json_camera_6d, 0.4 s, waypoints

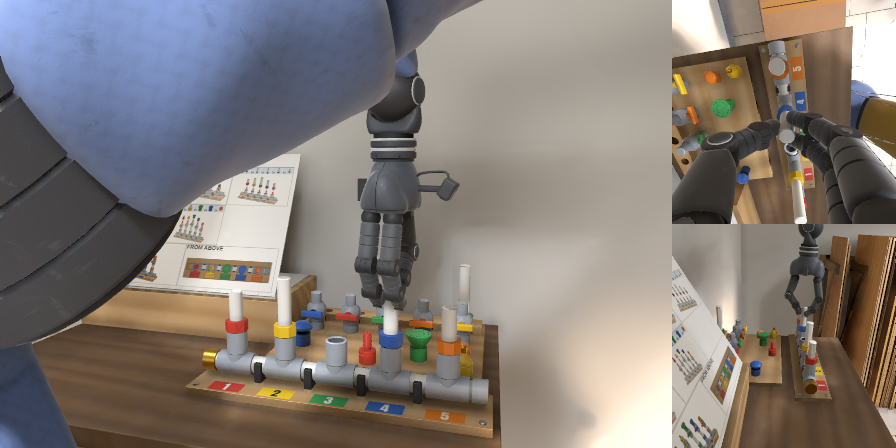R 77 91 706, 1 99 14, -48 13 -87, 6, tips 0 -15 176, 15 12 178, -15 13 178. Camera 1168, -1 -99 -14
{"arm": {"position": [0.077, 0.091, 0.706], "rotation": [0.876, 0.061, -0.479, -0.483, 0.127, -0.866], "gripper": 0.006, "thumb": [0.000, -0.015, 0.176], "index": [0.015, 0.012, 0.178], "middle": [-0.015, 0.013, 0.178]}}

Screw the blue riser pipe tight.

{"arm": {"position": [0.077, 0.091, 0.704], "rotation": [0.306, 0.135, -0.943, -0.952, 0.050, -0.302], "gripper": 0.000, "thumb": [0.000, 0.002, 0.168], "index": [0.015, -0.001, 0.172], "middle": [-0.015, 0.000, 0.172]}}
